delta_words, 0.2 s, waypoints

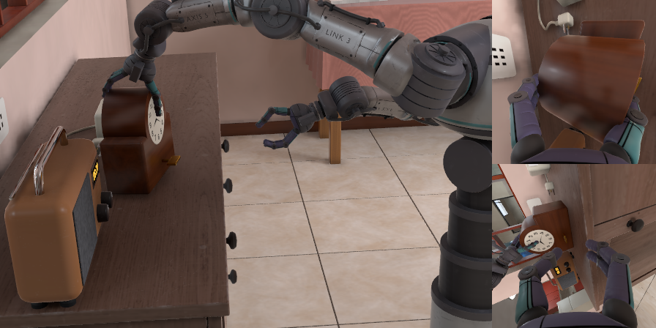R 17 483 1340, -93 35 -10, 35 93 -10, 26, tips 0 -19 96, 8 18 97, -8 19 97. L -226 390 1280, -41 86 29, 89 45 -8, 83, tips 0 57 90, 8 -39 98, -8 -39 98. Camera 539, -1 38 93, 100 4 0

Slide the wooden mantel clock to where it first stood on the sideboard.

R left 1 near 1 tipaway 0 open 1t500500500i500500500m500501500 L left 13 down 4 near 18 cw 3 close 13t500471509i500525499m500526499
